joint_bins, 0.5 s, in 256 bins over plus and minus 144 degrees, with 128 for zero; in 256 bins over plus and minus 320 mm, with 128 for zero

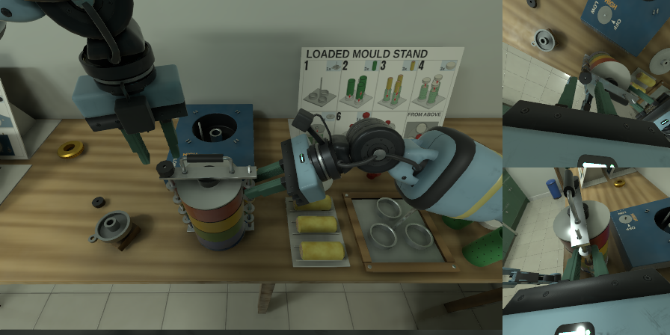R joints 87 42 -68 117 -83 46 -30, 432 -2 972, 0 86 -51, 100 1 1, 21. L joints -25 147 64 113 -61 77 86, 430 141 1064, 1 1 -100, 29 -96 -1, 34. Torso joints 417. Base. Head 0 50. Camera 185 0 1319, 64 0 -77, 0 -100 0

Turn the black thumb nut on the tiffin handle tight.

128 128 128 128 128 128 128 0 128 128 128 128 128 128 162 78 128 128 128 128 128 128
